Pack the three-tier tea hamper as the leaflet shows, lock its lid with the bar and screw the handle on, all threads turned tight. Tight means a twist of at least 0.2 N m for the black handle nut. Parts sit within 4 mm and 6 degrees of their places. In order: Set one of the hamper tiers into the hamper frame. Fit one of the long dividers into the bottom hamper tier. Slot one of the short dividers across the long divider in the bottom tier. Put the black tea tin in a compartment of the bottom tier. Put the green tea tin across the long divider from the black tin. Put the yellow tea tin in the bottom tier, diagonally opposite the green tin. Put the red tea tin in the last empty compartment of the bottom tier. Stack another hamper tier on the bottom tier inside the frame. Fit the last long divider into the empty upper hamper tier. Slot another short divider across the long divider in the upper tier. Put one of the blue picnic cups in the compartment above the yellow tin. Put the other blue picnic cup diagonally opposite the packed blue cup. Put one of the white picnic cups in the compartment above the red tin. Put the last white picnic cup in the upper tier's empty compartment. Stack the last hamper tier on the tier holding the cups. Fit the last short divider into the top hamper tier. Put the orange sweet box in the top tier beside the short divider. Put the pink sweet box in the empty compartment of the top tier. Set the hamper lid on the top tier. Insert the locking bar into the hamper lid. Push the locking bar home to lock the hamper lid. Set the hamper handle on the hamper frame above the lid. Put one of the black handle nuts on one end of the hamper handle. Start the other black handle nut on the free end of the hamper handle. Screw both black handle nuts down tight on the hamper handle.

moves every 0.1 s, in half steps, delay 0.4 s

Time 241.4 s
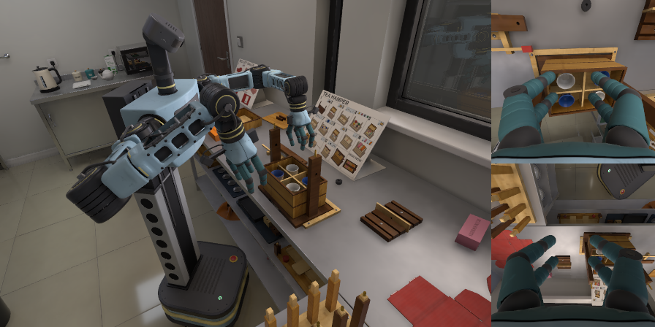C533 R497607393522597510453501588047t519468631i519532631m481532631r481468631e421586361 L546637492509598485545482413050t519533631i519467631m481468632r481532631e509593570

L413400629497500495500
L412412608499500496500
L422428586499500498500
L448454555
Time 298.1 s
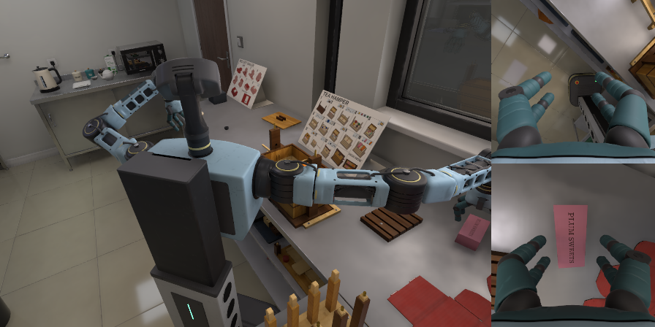C533 R669673409518598502567489427076t519454631i519546631m481546631r481454631e587616384 L425627526521597512592485463061t519538631i519461631m481462631r481538631e356609483

Rt500505500i500495500m500495500r500505500
Rt500505500i500495500m500495500r500505500
Rt500505500i500495500m500495500r500505500
Rt500505500i500499500m500495500r500505500
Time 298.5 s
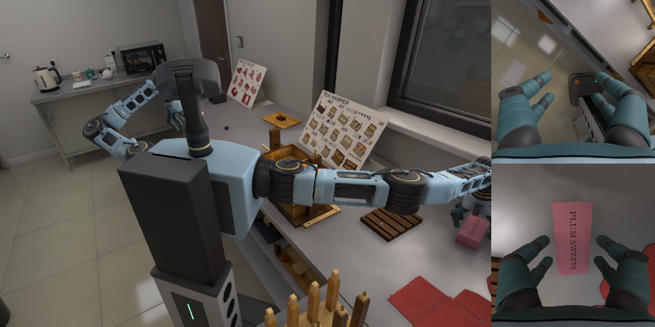C533 R669680409518598502567489427064t519460631i519540631m481541631r481459631e587617384 L425627526521597512592485463061t519538631i519461631m481462631r481538631e356609483

Rt499500500m500495500r500501500
Rt500503500i500494500r500505500
Rt500508499i500485498m500487498r500513498
Rt500514498i500478496m500480496r500521496
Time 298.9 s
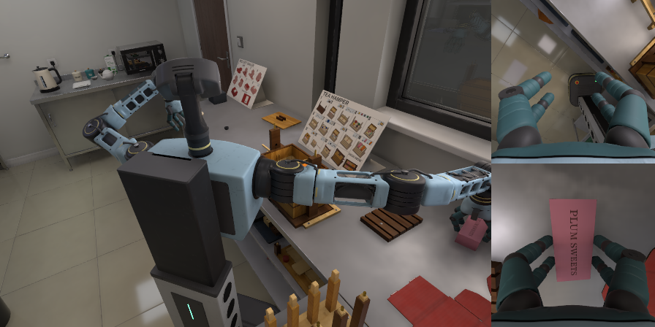C533 R669683409518598502567489427054t519466631i519536631m481535631r481465631e587618384 L425627526521597512592485463061t519538631i519461631m481462631r481538631e356609483

Rt500514497i500478495m500479495r500521495
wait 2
R498492500 L496496499
R498480500e501480506 L496484499e500482500
R498462500e501462506 L496464499e500462500
R496442499e501444504 L499446498e500444500
R496428499500500500500e500436502 L497432497e501434502
R496422499e500434500 L497426497e503432503
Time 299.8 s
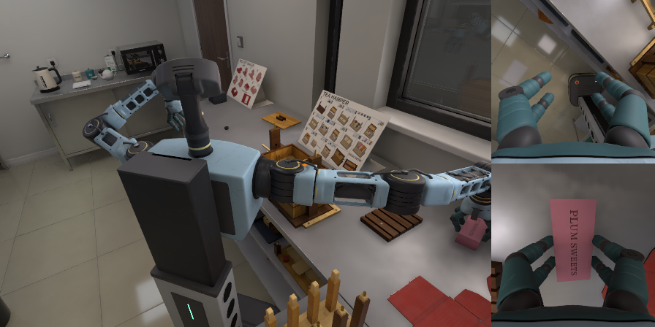C533 R669683409518598502567489427050t518468631i519534631m481533631r481467631e587618384 L425627526521597512592485463061t519538631i519461631m481462631r481538631e356609483

R496424499e500434502 L496426499e503434503
R496430499e500436502 L498432500e501436502
R496442499e501438504 L498444500e498438500
R499460498e501452506 L498462500e499452496
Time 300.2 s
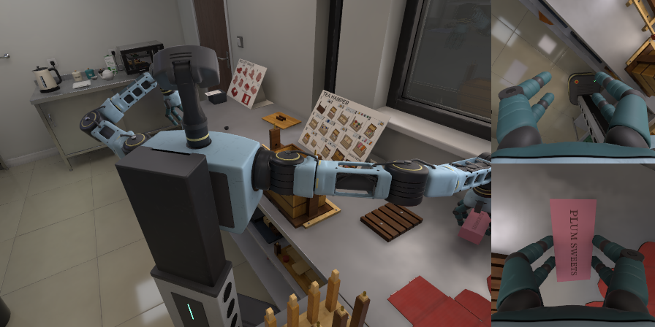C533 R669674409518598502567489427050t518468631i519534631m481533631r481467631e587611384 L425618526521597512592485463061t519538631i519461631m481462631r481538631e356602483

hold
hold
hold
hold
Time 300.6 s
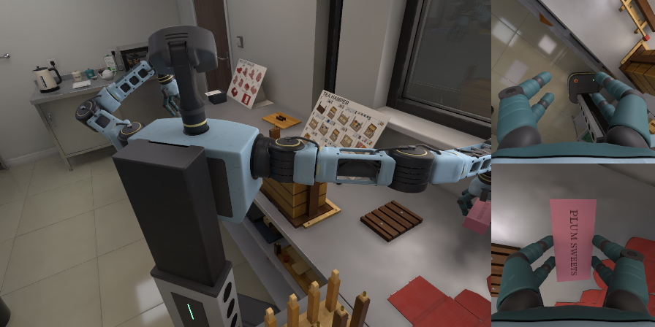C533 R669664409517598502567490427050t518468631i519534631m481533631r481467631e587601384 L425608526521597512592485463061t519538631i519461631m481462631r481538631e356592484

R496494499 L497498497
hold
hold
R496480499
R498456500
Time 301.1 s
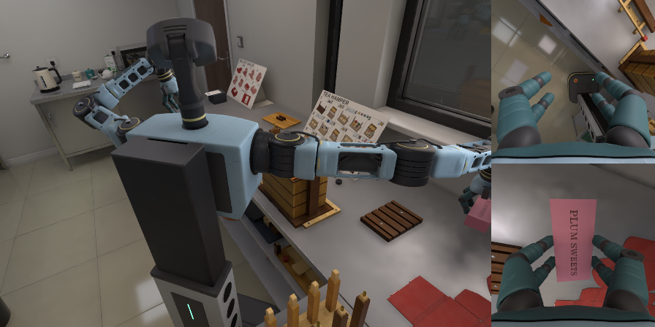C533 R669663409517598502567489427050t518468631i519534631m481533631r481467631e587597385 L425607526521597512592485463061t519538631i519461631m481462631r481538631e356588483

R498414500
R496374499
R487346501500496500500
R473334508500488500500
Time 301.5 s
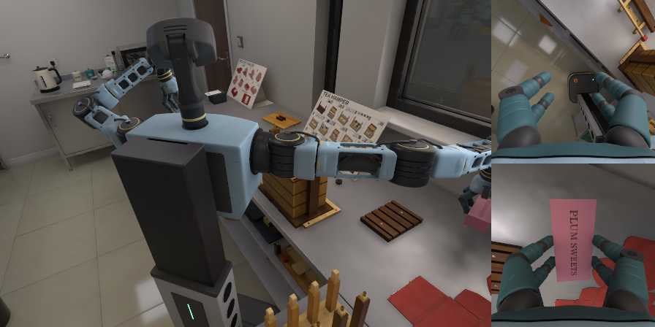C533 R669662409517598502567489427050t518468631i519534631m481533631r481467631e587597384 L425607526521597512592485463061t519538631i519461631m481462631r481538631e356588483

R445350524500470500500
R410380542500450500500
R377420559498430500500
R354454568498416500500e473516424
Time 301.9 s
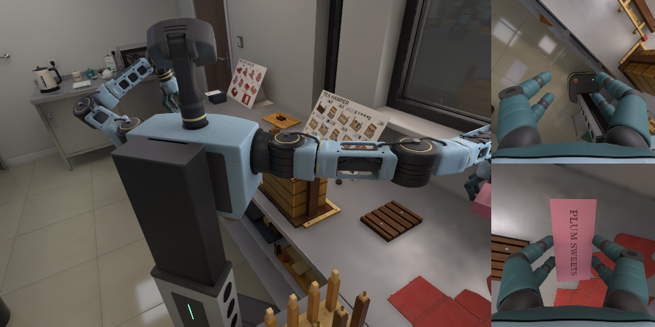C533 R669647409517598502568490427050t518468631i519534631m481533631r481467631e587594383 L425607526521597512592485463061t519538631i519461631m481462631r481538631e356588483

R342478575500408500500e473520434 Le500504502
R337492578500404502500e475520449
R334498581499404504500
R334500581499404504500
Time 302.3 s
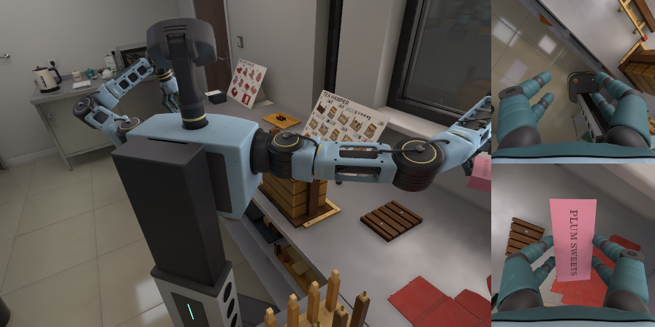C533 R658627415517598506581489443050t518468631i519534631m481533631r481467631e584593375 L425607526521597512592485463061t519538631i519461631m481462631r481538631e356588483

R334500581499404504500
R334500581501402504500
R334500581501402504500
R334500581499402504500
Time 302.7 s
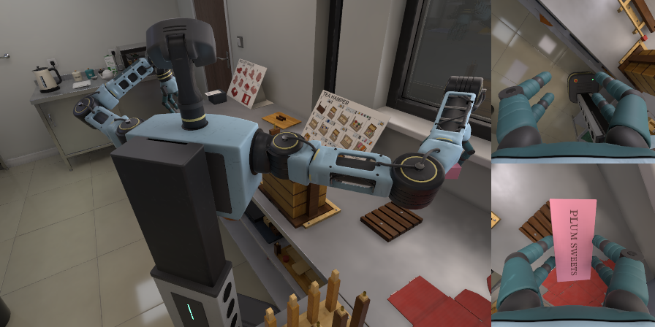C533 R635624427514598512598487488050t518468631i519534631m481533631r481467631e580596366 L425607526521597512592485463061t519538631i519461631m481462631r481538631e356589483

R336500582499404504500
R336500582499402504500
R336500582499402504500
R338500584500402502500
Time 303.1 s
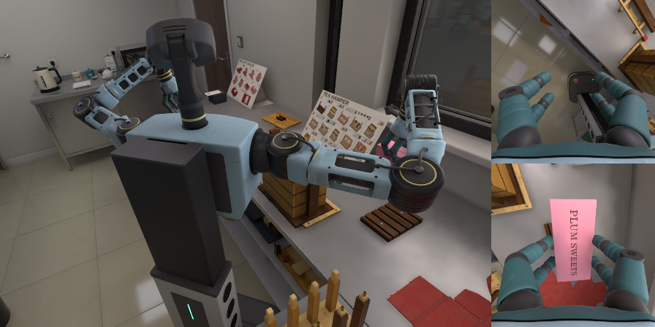C533 R610624440506598517592488537050t518468631i519534631m481533631r481467631e580596364 L425607526521597512592485463061t519538631i519461631m481462631r481538631e356589483

R339500587500404502500
R339500589501404502500e525474625
R337500586501404504500e516466638
R335500579500404502500e505464647
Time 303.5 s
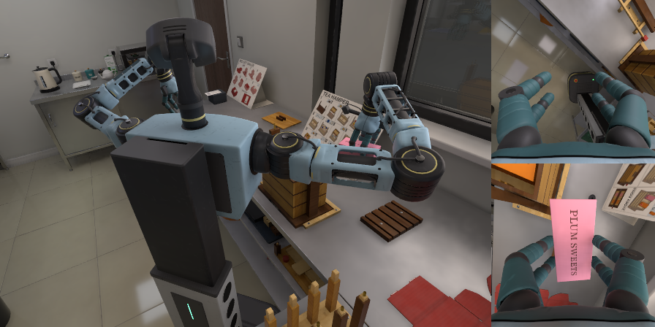C533 R585624454497599517562489578050t518468631i519534631m481533631r481467631e583594372 L425607526521597512592485463061t519538631i519461631m481462631r481538631e356589483

R336506575500404502500
R339518572500406502500
R364536560501422502500
R401554542501444502500
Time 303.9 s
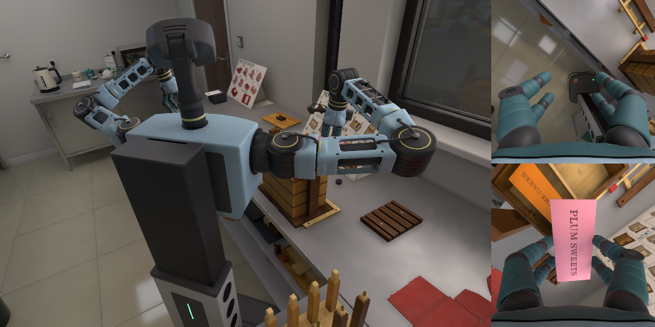C533 R561624468489599513516489598050t518468631i519534631m481533631r481467631e588590390 L425607526521597512592485463061t519538631i519461631m481462631r481538631e356589483

R441552523501466502500
R471538509 L501498496
R487518501
hold
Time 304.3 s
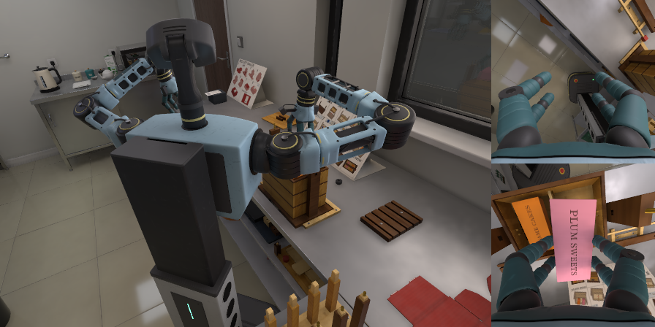C533 R537627480485599505468490594050t518468631i519534631m481533631r481467631e586586413 L425607526521597512592485463061t519538631i519461631m481462631r481538631e356589483

hold
hold
hold
hold
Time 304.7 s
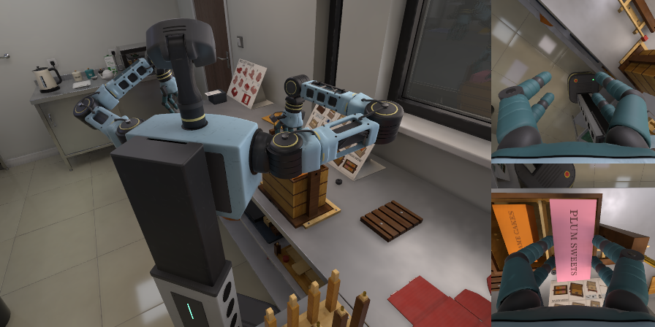C533 R530633483484599503455490589050t518468631i519534631m481533631r481467631e585588420 L425607526521597512592485463061t519538631i519461631m481462631r481538631e356589483

hold
R503500495
hold
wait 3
R500504498500500502500
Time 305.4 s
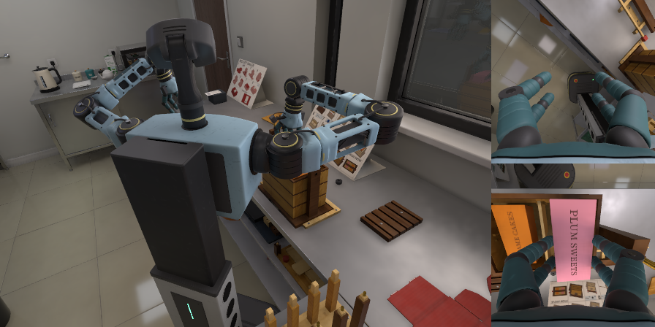C533 R530634483484599503455490589050t518468631i519534631m481533631r481467631e585588420 L425607526521597512592485463061t519538631i519461631m481462631r481538631e356589483

R500514498499500504500
R501530496
R501546496
R501560496
R500564498e500518502
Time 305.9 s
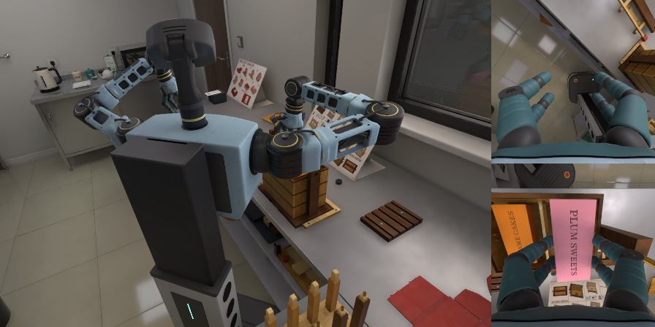C533 R530634482483599503455489589050t518468631i519534631m481533631r481467631e585588420 L425607526521597512592485463061t519538631i519461631m481462631r481538631e356589483

R499560496e500514502
R499546498
R499528496
R501514496
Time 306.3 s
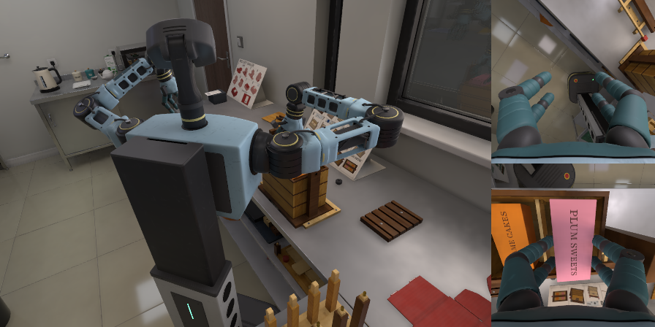C533 R530640482482598503455489589050t518468631i519534631m481533631r481467631e585591419 L425607526521597512592485463061t519538631i519461631m481462631r481538631e356589483

hold
R500500498
hold
hold
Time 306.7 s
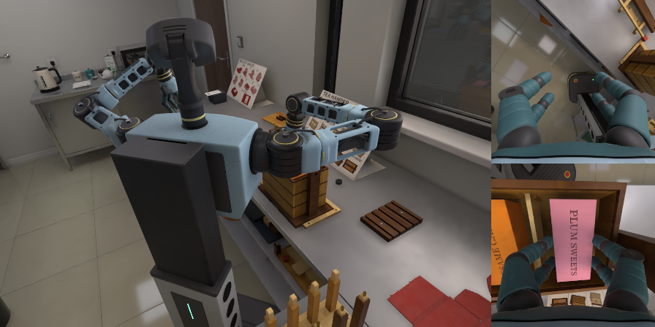C533 R530648482482598503455489589050t518468631i519534631m481533631r481467631e585593419 L425607526521597512592485463061t519538631i519461631m481462631r481538631e356589483

R499500498t500506499i499489498m499490498r499510498
Rt500499500i500499500m500499500r500499500
R500502498t500498500i500502500m500502500r500498500
R500500498t500496500i500504500m500504500r500496500
R500492498
R500480498
R501462496i500501500m500502500
R508446494t500499500m500501500
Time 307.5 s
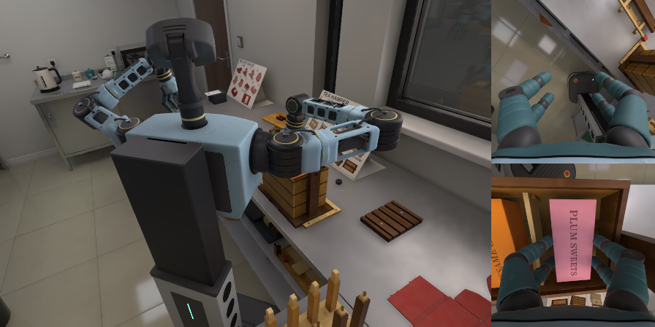C533 R530649482482598503455489589053t518466631i519535631m481535631r481465631e585593419 L425607526521597512592485463061t519538631i519461631m481462631r481538631e356589483

R534420488507500498500
R565398479512502495500
R596380470516502492500
R616374464519502490500
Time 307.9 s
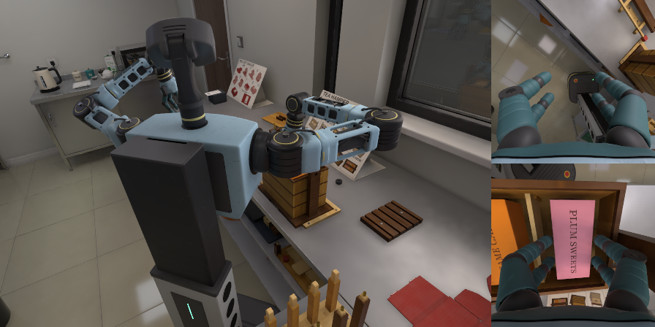C533 R530647482482598503455489589059t518463631i519538631m481537631r481463631e585593419 L425607526521597512592485463061t519538631i519461631m481462631r481538631e356589483

R627370461521502489500
R629372461521502489500
R615386466519502488500
R593408471515502489500
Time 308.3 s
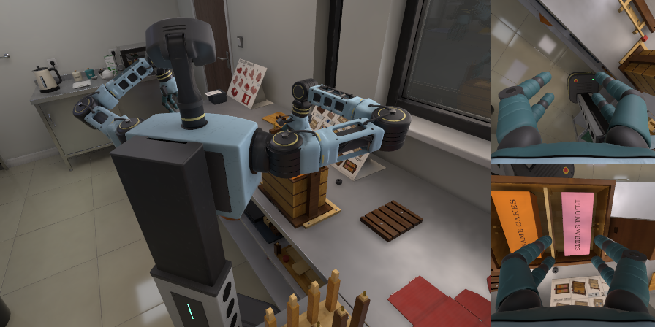C533 R538633480484598508455486588059t518462631i519538631m481538631r481462631e587589412 L425607526521597512592484463061t519538631i519461631m481462631r481538631e356589483

R562440480510502492500
R534466488
hold
hold
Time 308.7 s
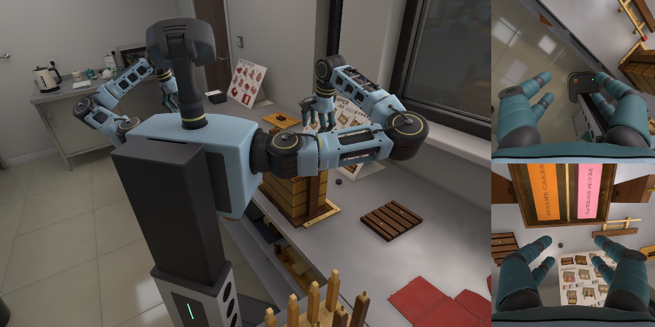C533 R557614475489597520455478587059t518462631i519538631m481538631r481462631e588587398 L425607526521597512592484463061t519538631i519461631m481462631r481538631e356589483

R500498498
hold
hold
B500502497
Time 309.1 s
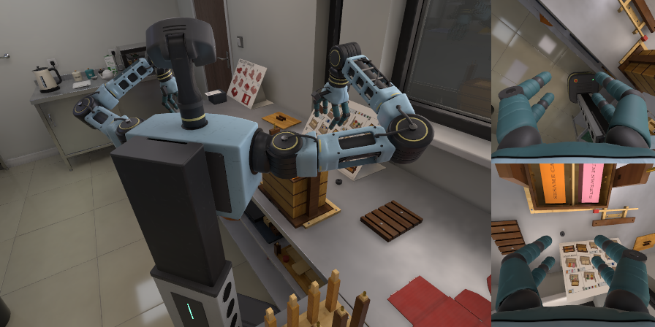C533 R565606473492597524455475586059t518462631i519538631m481538631r481462631e588587394 L425607526521597512592485463061t519538631i519461631m481462631r481538631e356589483

B499506491
B499511484
B499516478
B498520471
B498524465
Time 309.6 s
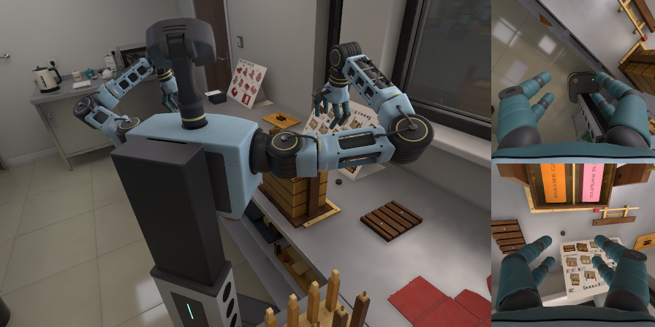C533 R565606472493597524456475586059t518462631i519538631m481538631r481462631e588587394 L425607526521597512592485463061t519538631i519461631m481462631r481538631e356589484

B498529458
B498533452
B497537446
B497540441
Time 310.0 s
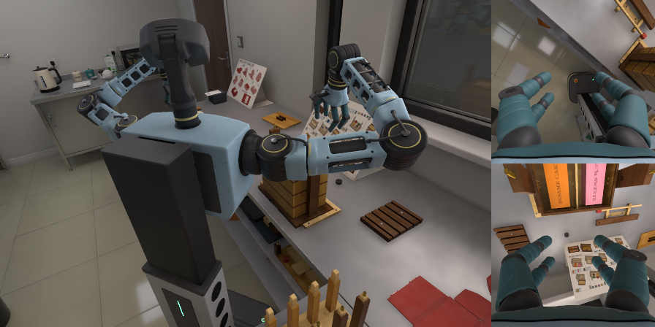C533 R563606467494597524462476589059t518462631i519538631m481538631r481462631e581587388 L427607530522597510589485457061t519538631i519461631m481462631r481538631e355589491

B498544436
B498547432
B498551428
B497553423
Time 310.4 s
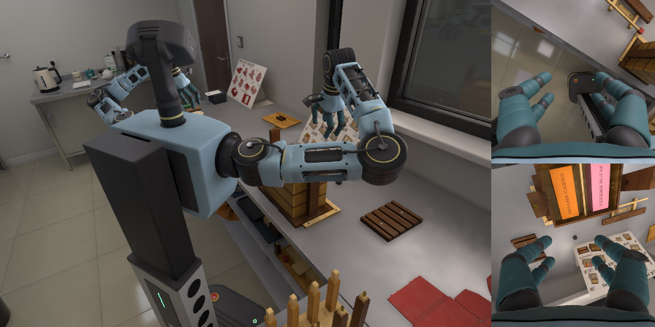C533 R558606456498597525474475594059t518462631i519538631m481538631r481462631e566587376 L432607538523597507582485445061t519538631i519461631m481462631r481538631e355589508

B498555419
B498557417
B498559415
B498561412
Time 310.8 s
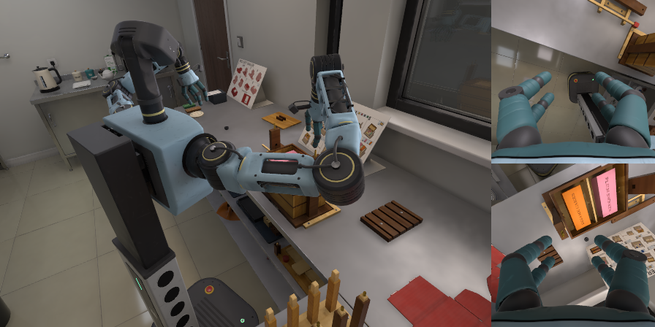C533 R548606442503597525493475597059t518462631i519538631m481538631r481462631e541587362 L441607547524597503569485430061t519538631i519461631m481462631r481538631e359589532

B498562410
B498562410
B498562410
B498563409
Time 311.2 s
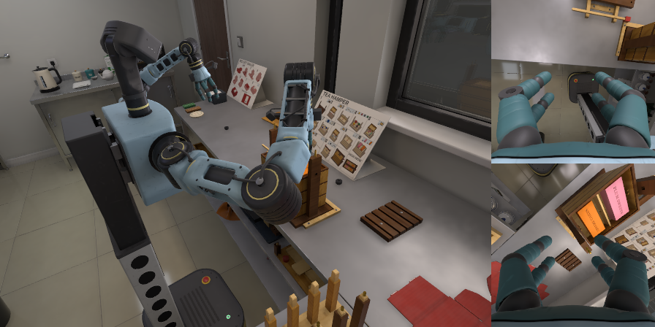C533 R532606428509597524516475596059t518462631i519538631m481538631r481462631e508587353 L453607555524597497551485415061t519538631i519461631m481462631r481538631e371589560

B498562409
B498561411
B498560413
B498559415
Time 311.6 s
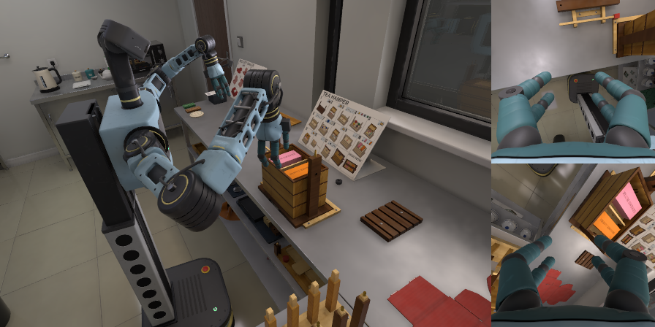C533 R513606418514597521540475588059t518462631i519538631m481538631r481462631e470587351 L469607561522597491527485405061t519538631i519461631m481462631r481538631e390589586

B498557417
B498555420
B498553423
B498550428
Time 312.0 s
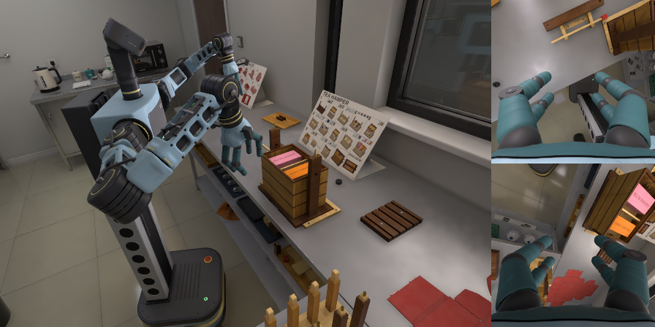C533 R491606413519597516561475575059t518462631i519538631m481538631r481462631e433587359 L485607563519597485503485401061t519538631i519461631m481462631r481538631e415589607

B497547432
B497543437
B498540442
B498536447
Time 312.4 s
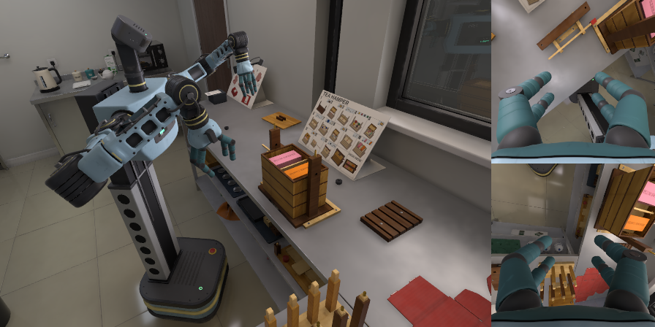C533 R472606414522597512576475560059t518462631i519538631m481538631r481462631e402587374 L499607561516597481480485403061t519538631i519461631m481462631r481538631e442589620

B498533453
B498528459
B498524465
B498519472
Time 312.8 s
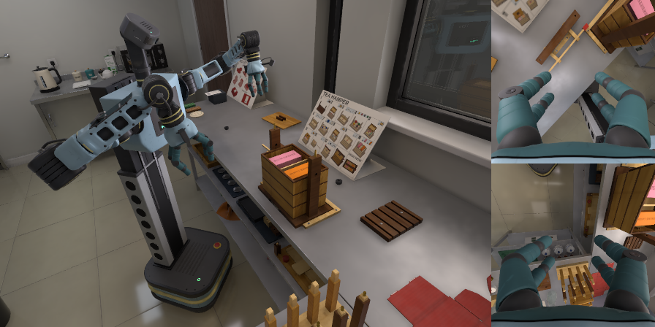C533 R457606417524597507586475545059t518462631i519538631m481538631r481462631e381587391 L510607557512597479464485408061t519538631i519461631m481462631r481538631e464589625

B498515479
B499510485
B500506491
hold
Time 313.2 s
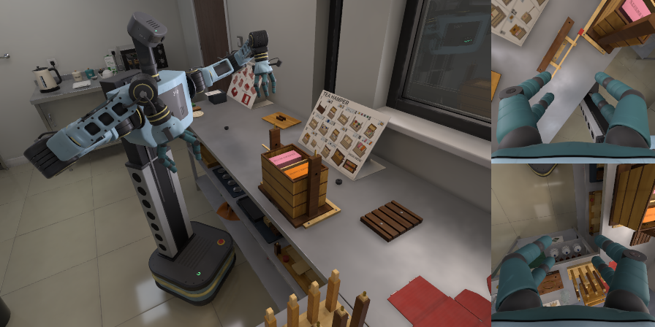C533 R448606420524597505590476535059t518462631i519538631m481538631r481462631e368587404 L516607554510597478454484413061t519538631i519461631m481462631r481538631e480589627

hold
hold
hold
hold
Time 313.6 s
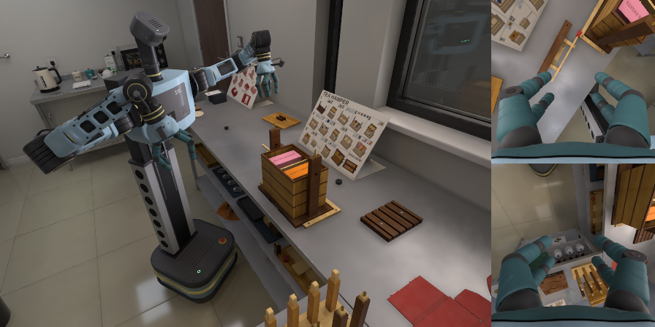C533 R445606422525597504592476532059t518462631i519538631m481538631r481462631e364587410 L518607553509597477450484415061t519538631i519461631m481462631r481538631e486589627

hold
hold
hold
L503518530501480502500t500495500i500505500m500505500r500495500
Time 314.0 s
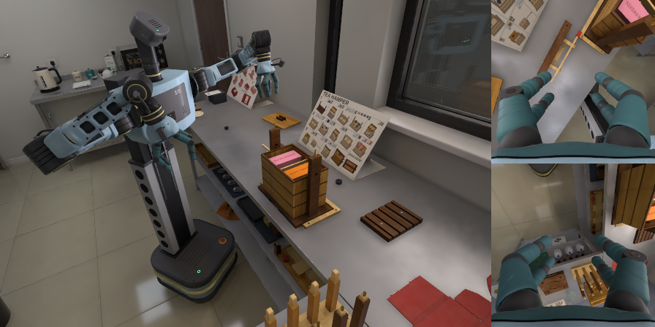C533 R445606421525597504592475532059t518462631i519538631m481538631r481462631e364587410 L518607552509597477450485415061t519538631i519461631m481462631r481538631e486589627

L510536562505456505500
L518562605508428508500t500499500i500501500m500501500r500499500
L525578634508408510500t500496500i500507500m500507500r500493500
L527590651509396513500t500499500i500501500m500501500r500499500
L530594657507390514500t500494499i500509499m500509499r500491499
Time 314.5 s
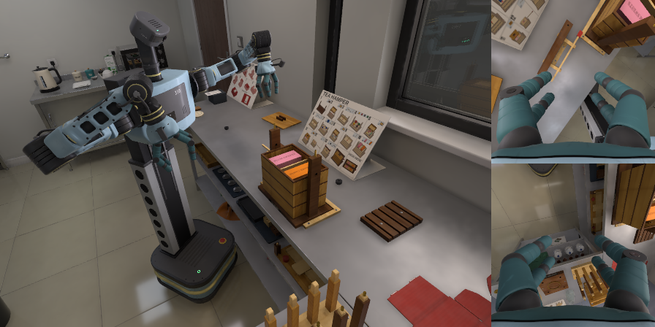C533 R445606421525597504592476532059t518462631i519538631m481538631r481462631e364587410 L519608554509597478454485413057t519537631i519463631m481463631r481537631e486589627

L530596657506388516500t500500501i500500501m500499500r500501500
L531596660504386517500i500499500m500499500r500501500
L531596660500386516500t500502501e440504529
L531596662498386516500e450504521
